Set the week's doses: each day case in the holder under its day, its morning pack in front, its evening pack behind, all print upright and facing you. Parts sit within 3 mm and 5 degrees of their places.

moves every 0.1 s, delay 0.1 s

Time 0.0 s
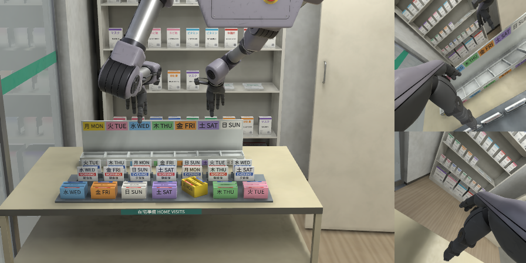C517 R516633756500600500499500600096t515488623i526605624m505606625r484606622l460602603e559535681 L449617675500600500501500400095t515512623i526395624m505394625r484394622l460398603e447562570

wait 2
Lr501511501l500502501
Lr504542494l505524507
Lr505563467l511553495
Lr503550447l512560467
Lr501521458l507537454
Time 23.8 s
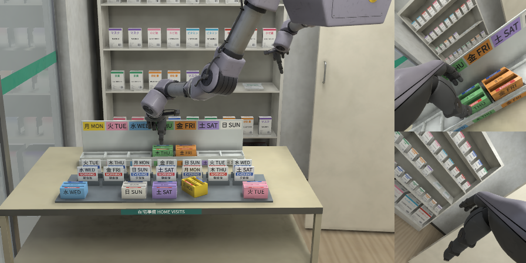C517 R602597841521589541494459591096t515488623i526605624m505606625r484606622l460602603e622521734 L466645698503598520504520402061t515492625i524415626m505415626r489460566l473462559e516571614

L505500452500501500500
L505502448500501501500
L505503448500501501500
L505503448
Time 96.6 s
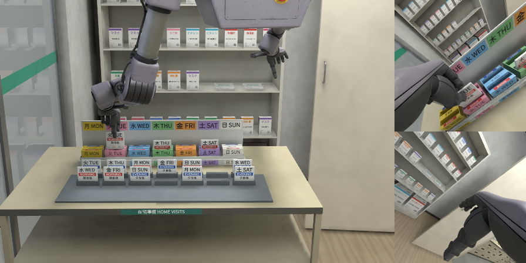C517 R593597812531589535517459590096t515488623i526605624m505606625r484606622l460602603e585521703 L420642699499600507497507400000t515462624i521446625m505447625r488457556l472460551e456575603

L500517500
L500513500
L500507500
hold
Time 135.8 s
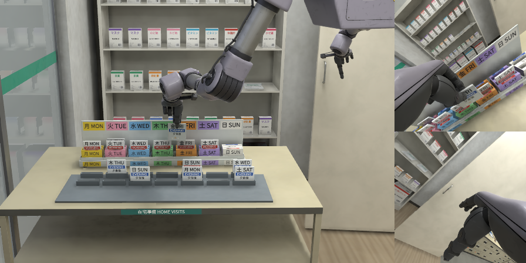C517 R669597811531589535517459590096t515488623i526605624m505606625r484606622l460602603e663521703 L481629692500599514500514401000t515462624i521447626m505446625r488460559l473462554e519570593

L518516534499499500500r500499498l500499498
L514523518499499500500
L509522507
L504514500
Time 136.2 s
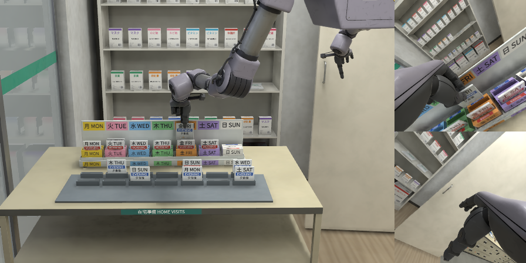C517 R670597812531589535517459590096t515488623i526605624m505606625r484606622l460602603e663521703 L489635707500599513502513401000t515462624i521447626m505446625r488458556l472461551e527571609

hold
hold
hold
L500503500499499499500
L500506501498498498500
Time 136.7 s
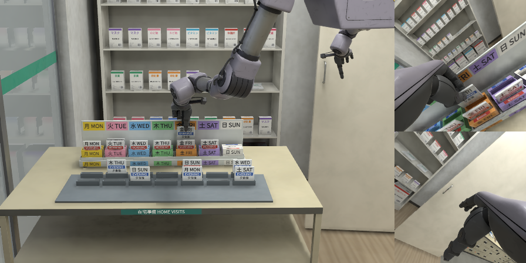C517 R669597811531589535517459590096t515488623i526605624m505606625r484606622l460602603e663521703 L489637707500599513502513401000t515462624i521447626m505446625r488458556l472461551e528572610

L500508501498498499500
L500510500
L500515500
L500518500
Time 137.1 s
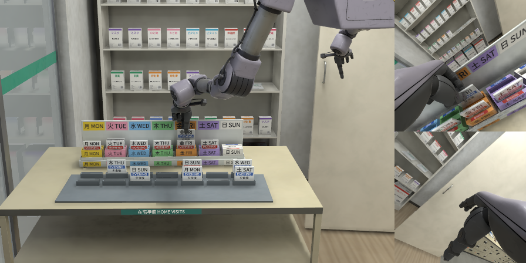C517 R669597811531589535517459590096t515488623i526605624m505606625r484606622l460602603e663521703 L489641707501599511504511401000t515462624i521447626m505446625r488458556l472461551e529571613

L500516500
L500511500
L500506500
hold
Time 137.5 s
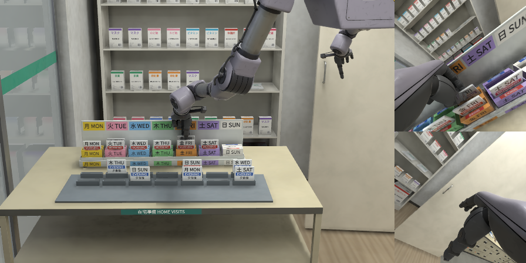C517 R669597811531589535517459590096t515488623i526605624m505606625r484606622l460602603e663521703 L489647707501599511504511401000t515462624i521447626m505446625r488458556l472461551e529570616

hold
hold
Lt501492498i500505499m500503499
L500501500t501500500i500501500m500501500
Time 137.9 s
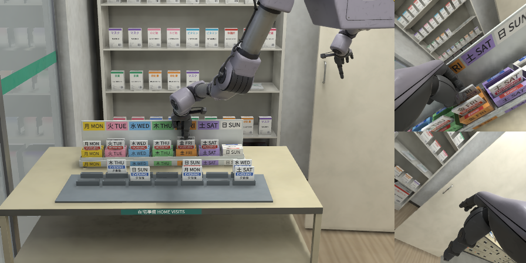C517 R669597811531589535517459590096t515488623i526605624m505606625r484606622l460602603e663521703 L489648707501599511504511401000t515462624i521447626m505446625r488458556l472461551e529570616

Lt500501500i500500499m500499500
Li500499500
Lt500500499i500498500m500498500
L500499500t500501500
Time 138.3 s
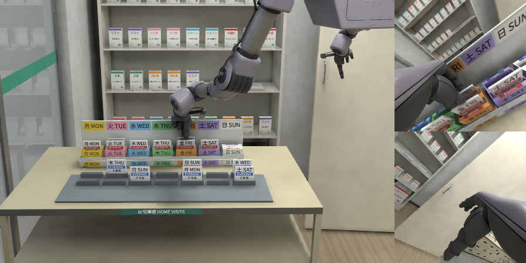C517 R669597811531589535517459590096t515488623i526605624m505606625r484606622l460602603e663521703 L489648707501599511504511401003t515464625i521445626m505445625r488458556l472461551e529570616

L500493500t500503500i500497500m500497500
L500486500i500498500
L500476500t500501500i500496500r500501504l500501503
L500471500t500499500m500499500r500501505l500502505
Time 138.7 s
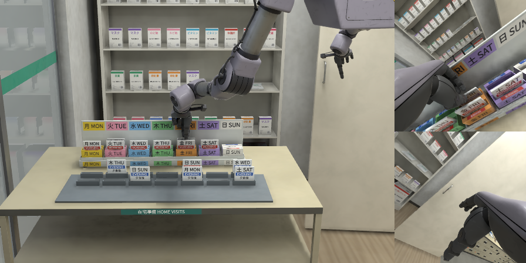C517 R669597811531589535517459590096t515488623i526605624m505606625r484606622l460602603e663521703 L489644707501599511504511401008t515466624i521443626m505442625r488458556l472461551e529571615

L500479500i500498499r500500507l500501506
L500492500r500501506l500501505
L500499500500500499500r500501505
L500500500l500500502
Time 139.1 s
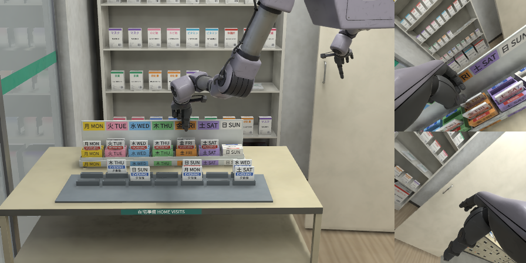C517 R670597811531589535517459590096t515488623i526605624m505606625r484606622l460602603e663521703 L489637707501599511504511401009t515465624i522441625m505441625r489459564l473463558e529571611

hold
L501501498t500502500i500499500m500498500
L502504488t500505500i500496500m500495500
L503507476500501500500m500495500
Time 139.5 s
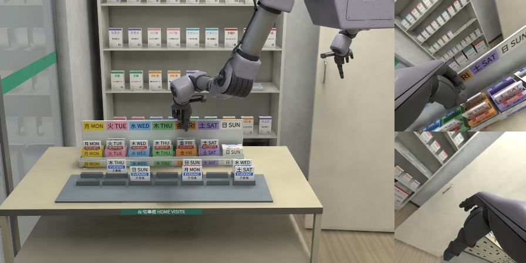C517 R669597811531589535517459590096t515488623i526605624m505606625r484606622l460602603e663521703 L490637707502599511504511401011t515466624i522440625m505440625r489460566l473462559e528571611

L505512462500502501500i500497500
L507514453500503501500
L508515448500504501500
L508515448500504501500
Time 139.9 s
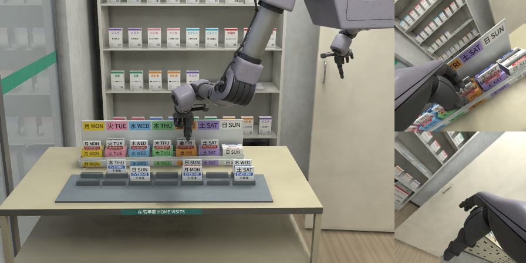C517 R670597811531589535517459590096t515488623i526605624m505606625r484606622l460602603e663521703 L492642689501599511501511401018t515470624i522436625m505436625r489460566l473462559e528574596

L508515450500503500500
L507514454500503500500
L505511463
L503507474500501500500
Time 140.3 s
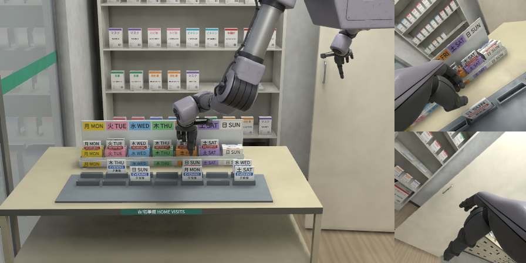C517 R669597811531589535517459590096t515488623i526605624m505606625r484606622l460602603e663521703 L495648669500599511496511401018t515470624i522436625m505436625r489460566l473462559e527572575

L502504487
hold
L500500501
hold
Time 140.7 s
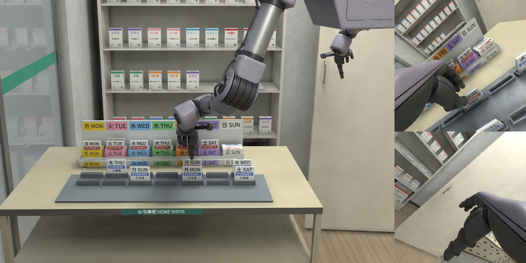C517 R670597811531589535517459590096t515488623i526605624m505606625r484606622l460602603e663521703 L496649664500599511495511401018t515470624i522436625m505436625r489460566l473462559e527570569

L500501500t500497500i500501500m500502500
L500508500t500494500i500504500m500505500
L500515500m500505500
L500517500t500495500i500504500m500505500
L500514500t500495500i500504500m500505500
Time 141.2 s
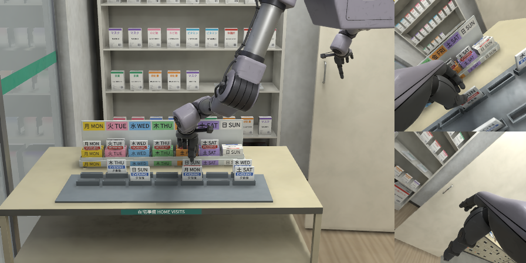C517 R669597811531589535517459590096t515488623i526605624m505606625r484606622l460602603e663521703 L495653664500599511495511401010t515465624i522439625m505440625r489460566l473462559e528571571

L500509500t500495500i500504500m500505500
Lt500495500i500505500m500505500
L500501499t500500499i500505500m500501500
L500500499t500496499i500501500m500502499
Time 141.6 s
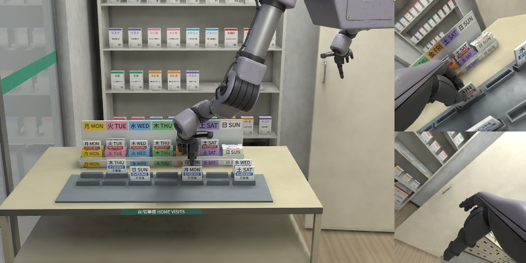C517 R669597811531589535517459590096t515488623i526605624m505606625r484606622l460602603e663521703 L496656664500599511495511401002t515462625i521443625m505445626r489460566l473462559e528572574

L500492499t501489496i500502498m500504497r500500499l500500499
L502483501t502484495i500504498m500507497r500500497l500500497
L510480510t502484494i499507497m500507496
L520482520m500508496r500500497l500500498
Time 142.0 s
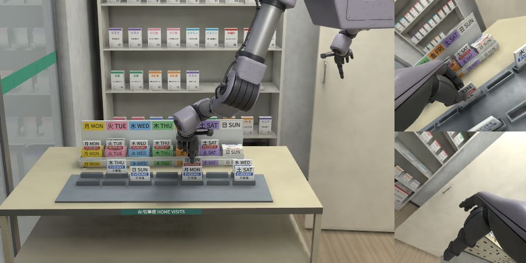C517 R669597811531589535517459590096t515488623i526605624m505606625r484606622l460602603e663521703 L496653664500599511495511401001t515460624i521444625m505445626r489460565l473462558e528571571

L529484529r500500497l500500498
L535485534500499499500l500500498
L537486537r500500497l500500498
L536488536499499500500
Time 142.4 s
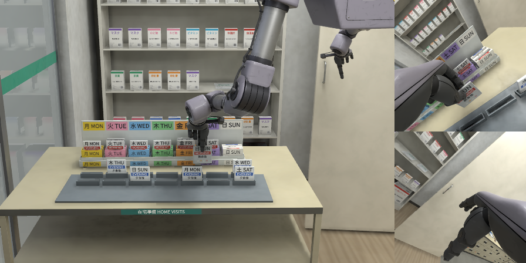C517 R669597811531589535517459590096t515488623i526605624m505606625r484606622l460602603e663521703 L507646675501599511496511401000t515459624i521444625m505445625r489460561l473462555e538575576

L537488537t501486495r500499497l500499498
L538488537
L537490536
L533493533500499500500r500499499l500499498
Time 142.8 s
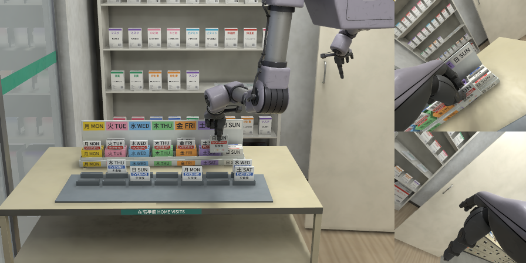C517 R669597811531589535517459590096t515488623i526605624m505606625r484606622l460602603e663521703 L521641688501599510497510401000t515460624i521444625m505445625r488459558l473462553e553579590

L526496526
L518498518
L509499509r500499499l500499499
L503499503
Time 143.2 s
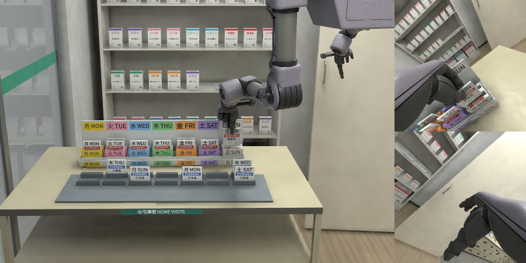C517 R670597811531589535517459590096t515488623i526605624m505606625r484606622l460602603e663521703 L535638701500600510498510401000t515460624i521444625m505445625r488458557l472461551e564578600

hold
hold
L499504499500503500500
L499507498499505500500
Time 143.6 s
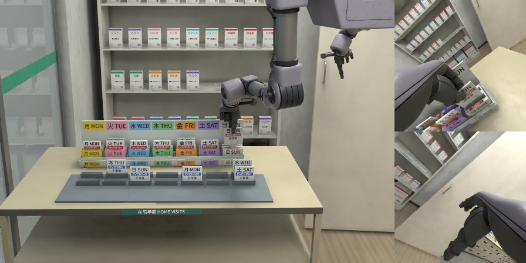C517 R669597811531589535517459590096t515488623i526605624m505606625r484606622l460602603e663521703 L536638702500599510498510401000t515460624i521444625m505445625r488457556l472460550e565578601

L499510499499504500500
L500512500
L500516500
L500518500
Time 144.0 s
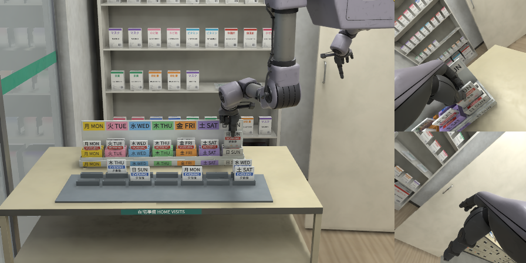C517 R669597811531589535517459590096t515488623i526605624m505606625r484606622l460602603e663521703 L535642702501600509493509401000t515460624i521444625m505445625r488457556l472460550e563578602

L500516500
L500513500
L500507500
hold
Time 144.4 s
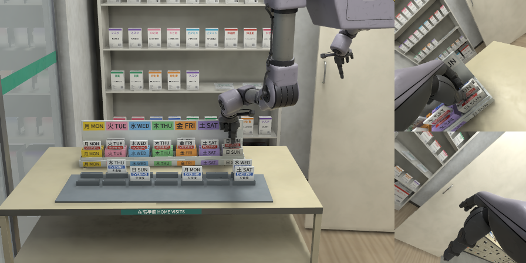C517 R669597811531589535517459590096t515488623i526605624m505606625r484606622l460602603e663521703 L535649702501600509493509401000t515460624i521444625m505445625r488457556l472460550e562578604

hold
Lt501490497i500506498m500505498
L501501499t500496499i500502499m500502499
Lt500500499i500499500m500499500
Lt500500499
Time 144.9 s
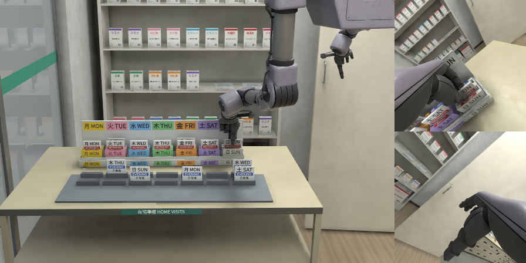C517 R669597811531589535517459590096t515488623i526605624m505606625r484606622l460602603e663521703 L535650702501600509493509401001t515460625i521444625m505445626r488457556l472460550e562578604

Lt500501500i500499500m500499500
L500499500i500499500
L500494500t500503500i500497500m500497500
L500488500i500497500
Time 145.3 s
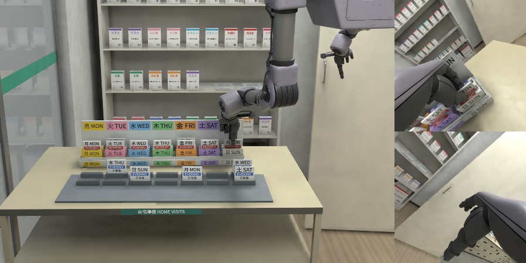C517 R669597811531589535517459590096t515488623i526605624m505606625r484606622l460602603e663521703 L536650702501600509493509401004t515462624i521442625m505444626r488457556l472460550e562578604

L500480500t500503500i500498500m500497500r500501502l500501502
L500476501i500501500r500501505l501502505
L500484501i500501500r500503506l501502506
Lr500502506l500502505
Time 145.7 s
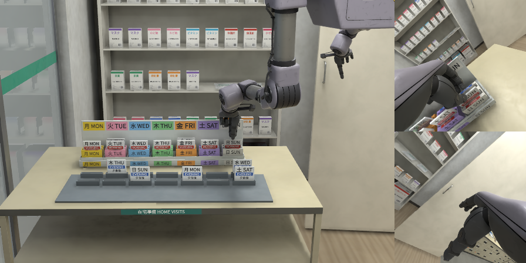C517 R669597811531589535517459590096t515488623i526605624m505606625r484606622l460602603e663521703 L535642702501600509493509401009t515465624i522439625m505440626r488458558l473461553e563578602

L500500499r500501505l500501504
hold
L500500498t501502500i500499500m500499500r500500502
L502501489t501505500i500496500m500496500
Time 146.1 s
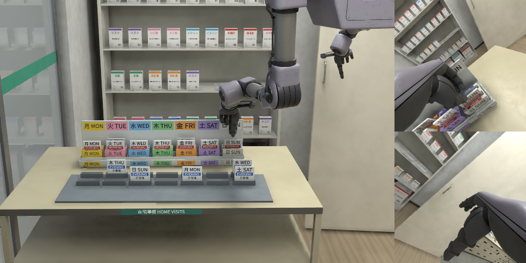C517 R669597811531589535517459590096t515488623i526605624m505606625r484606622l460602603e663521703 L536641702501600509493509401010t514465624i522440625m505440626r489460564l473463558e563578602

L503503476r500500501l500500501
L504506461501499500500t500503500
L505507452502498500500
L506508448
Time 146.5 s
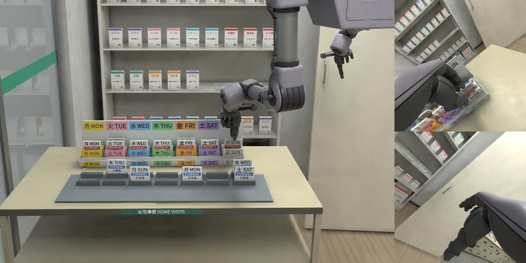C517 R669597811531589535517459590096t515488623i526605624m505606625r484606622l460602603e663521703 L536641695501600509493509401017t515469624i522437625m505437626r489460566l473463559e565579592

L507508446501498500500
L506508447502498500500
L506508447502498500500
L506507450
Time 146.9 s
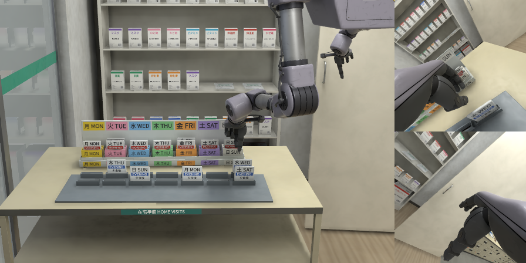C517 R669597811531589535517459590096t515488623i526605624m505606625r484606622l460602603e663521703 L539645669500599512496512401018t515470624i522436625m505436626r489460566l473463560e569575570

L506507453501499499500
L504505463
L503504474500499500500
L501502487
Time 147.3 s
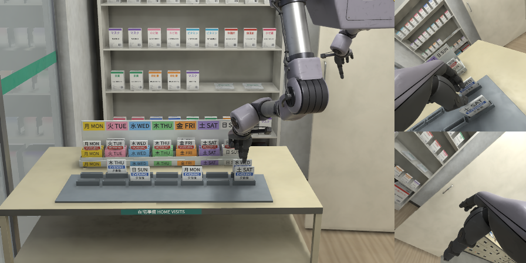C517 R669597811531589535517459590096t515488623i526605624m505606625r484606622l460602603e663521703 L541648650501599514498514401018t515470624i522436625m505436626r489460566l473463560e570569553

hold
hold
hold
L501508500t500498500i500502500m500503500
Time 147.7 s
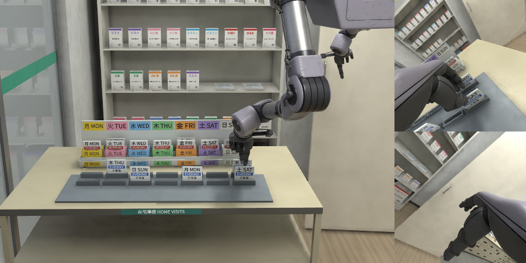C517 R669597811531589535517459590096t515488623i526605624m505606625r484606622l460602603e663521703 L541648646500599514498514401018t515470624i522436625m505436626r489460566l473463560e570568550

L501515500t500495500i500505500m500506500
L500516501t500495500
L500514500t500495500i499505500m500506500
L500509500t500496500i499505500m500506500
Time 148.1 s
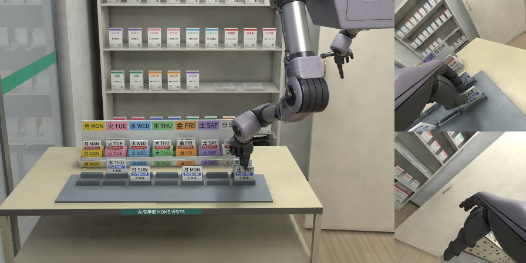C517 R669597811531589535517459590096t515488623i526605624m505606625r484606622l460602603e663521703 L542653646500599514498514401010t515466624i522440625m505441626r489460566l473463560e569569552

Lt500496500i499505500m500506500
Lt500496500i499506500m500505499
L500499500t500497499i500502499m500502498
L500491500t501491497i500503498m500504497r500500498l500499498
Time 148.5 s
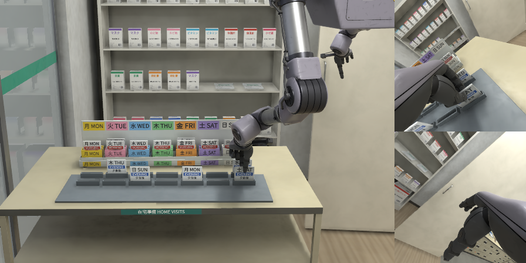C517 R669597811531589535517459590096t515488623i526605624m505606625r484606622l460602603e663521703 L542655646500599514498514401002t515463625i521445626m505446626r489460566l473463560e569569553

L499480501t501486494i500505497m500506496r500500497l500500497
L495469509t501486495m500507497r500500497
L491463519i499508497r500500497l500500498
L486464531m500507497r500500497l500500498
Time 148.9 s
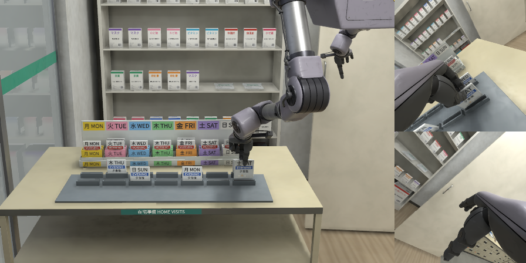C517 R669597811531589535517459590096t515488623i526605624m505606625r484606622l460602603e663521703 L541650647500599514498514401000t515461624i521445625m505447625r489460564l473462557e569568552

L483470537r500500497l500500498
L481475542500499500500r500500497l500500498
L481480545
L481484547r500499497l500499498
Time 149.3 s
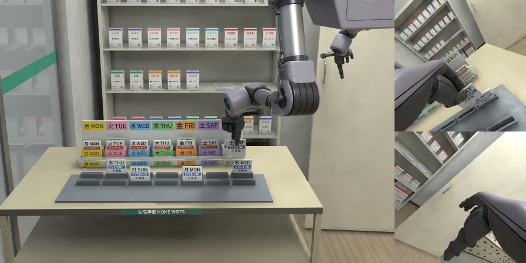C517 R669597811531589535517459590096t515488623i526605624m505606625r484606622l460602603e663521703 L534634663500599514499514401000t515462624i521446625m505447625r489460560l473463555e565573561

L481486547
L481488548500499500500
L482490548r500499499l500499498
L480494548
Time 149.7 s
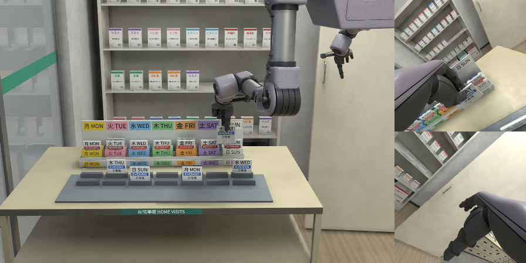C517 R669597811531589535517459590096t515488623i526605624m505606625r484606622l460602603e663521703 L527629680500599514499514401000t515462624i521446625m505447625r488459557l473462553e557578579

L479500546501499500500
L478512540r500499499l500499499
L479522530
L483525518
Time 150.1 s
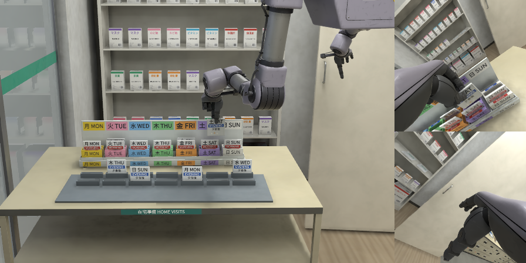C517 R669597811531589535517459590096t515488623i526605624m505606625r484606622l460602603e663521703 L519627701501599514501514401000t515462624i521446625m505447625r488458556l472461551e549578599

L489521508500499501500
L495513501
L499505499
hold
